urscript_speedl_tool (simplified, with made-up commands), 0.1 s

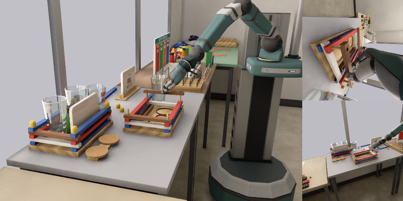R 66 407 1349, -65 73 19, -26 1 -96, 8, tips 16 31 124, 15 62 126, 6 44 67. Base. Camera 1312, 0 32 95, 100 -1 0

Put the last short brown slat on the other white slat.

speedl(in_tool([0.000, 0.000, 0.000, 0.00, 0.00, 0.00]), a=5)
rq_move(255)
set_thumb([0.000, 0.000, 0.000])
set_index([0.000, 0.000, 0.000])
set_middle([0.000, 0.000, 0.000])
set_base([0.000, 0.000, 0.00])
